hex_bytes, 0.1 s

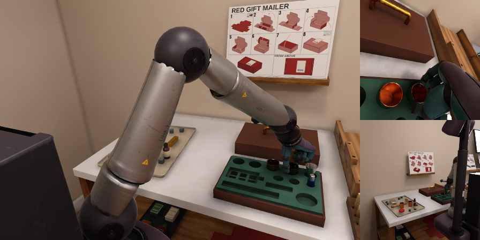R 337 463 650, 0 100 0, 83 0 55, 22, tips 14 21 124, 15 72 126, 7 46 62, -10 43 56, -22 42 51. Base. Camera 521, -3 39 92, 100 7 0

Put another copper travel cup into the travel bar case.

800800800800800800B3D7FF7E08017FE822800800800800800800800800800800800800800
